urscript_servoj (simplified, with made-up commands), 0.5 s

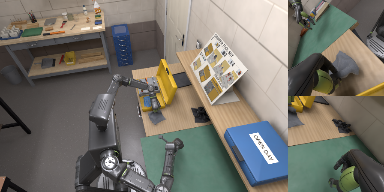R joints 82 41 -91 108 66 -51 41, 481 -55 100, -9 11 -99, 81 58 0, 14, tips 15 26 124, 15 67 125, 7 44 74, -10 40 66, -21 39 60. L joints 81 74 -99 93 124 -59 -85, 423 342 50, 9 1 -100, -5 100 0, 0, tips 16 -38 123, 17 -54 123, 7 -45 63, -10 -43 56, -22 -42 51. Torso joints 395. Base. Camera 207 -699 1397, 8 68 -73, 98 -18 -6
right: servoj([1.4283, 0.7184, -1.5908, 1.8912, 1.1450, -0.8947, 0.7157])
right: rq_move(218)
right: set_thumb([0.015, 0.026, 0.124])
right: set_index([0.015, 0.067, 0.125])
right: set_middle([0.007, 0.044, 0.074])
right: set_ring([-0.010, 0.040, 0.066])
right: set_little([-0.021, 0.039, 0.060])
left: servoj([1.4166, 1.2974, -1.7239, 1.6262, 2.1717, -1.0259, -1.4891])
left: rq_move(255)
left: set_thumb([0.016, -0.038, 0.123])
left: set_index([0.017, -0.054, 0.123])
left: set_middle([0.007, -0.045, 0.063])
left: set_ring([-0.010, -0.043, 0.056])
left: set_little([-0.022, -0.042, 0.051])
set_torso([0.395])
set_base([0.000, 0.000, 0.0000])

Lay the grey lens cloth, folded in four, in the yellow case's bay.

right: rq_move(219)
right: set_middle([0.006, 0.043, 0.074])
left: servoj([1.4354, 1.3320, -1.6963, 1.6076, 2.1831, -1.0800, -1.5196])
left: set_thumb([0.017, -0.047, 0.120])
left: set_index([0.018, -0.046, 0.120])
left: set_ring([-0.011, -0.042, 0.056])
